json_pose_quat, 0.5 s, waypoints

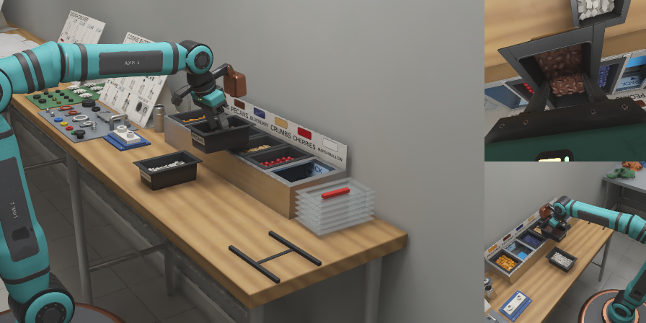R 336 486 169, 18 28 -94, -86 51 -1, 63. Camera 1153 -1058 782, -40 83 -38, 90 43 -1
{"arm": {"position": [0.336, 0.486, 0.169], "rotation": [0.150, -0.489, 0.855, 0.080], "gripper": 0.063}}

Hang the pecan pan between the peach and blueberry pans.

{"arm": {"position": [0.259, 0.600, 0.168], "rotation": [0.151, -0.488, 0.855, 0.085], "gripper": 0.069}}
